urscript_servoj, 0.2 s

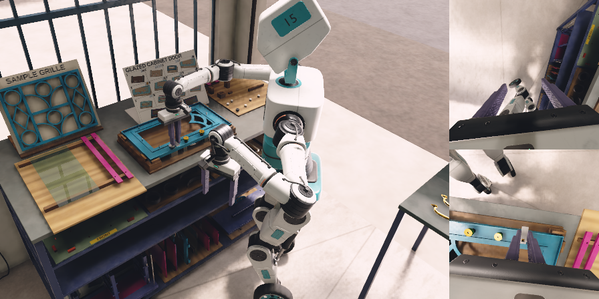R joints 92 -6 -87 55 90 -93 -79, 518 65 105, 0 0 -100, 65 76 0, 17. L joints 101 102 -79 131 103 -108 -79, 260 419 169, 0 0 -100, 94 -35 0, 95. Torso joints 371. Base. Camera 114 1371 1123, 11 -78 -61, -98 -17 4
servoj([1.5997, -0.1084, -1.5136, 0.9546, 1.5668, -1.6314, -1.3745]) # right
rq_move(221) # right
servoj([1.7688, 1.7727, -1.3812, 2.2817, 1.7982, -1.8866, -1.3855]) # left
rq_move(66) # left
set_torso([0.371])
set_base([0.000, 0.000, 0.0000])

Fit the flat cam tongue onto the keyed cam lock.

servoj([1.5996, -0.1067, -1.5134, 0.9520, 1.5668, -1.6319, -1.3786]) # right
rq_move(233) # right
set_base([0.000, 0.000, 0.0002])
